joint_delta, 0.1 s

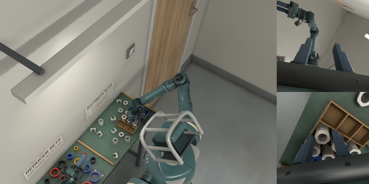R joints 108 57 -133 115 -93 60 100, 393 -279 58, 0 1 -100, 71 71 0, 39. L joints 44 54 -69 84 6 71 161, 443 150 199, -1 -94 34, 19 33 92, 45. Torso joints 478. Base. Camera -111 683 1764, 29 -55 -78, -83 -55 8

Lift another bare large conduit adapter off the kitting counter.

R482494577513510559550500 L502502501502501499502500 T498 B500500500
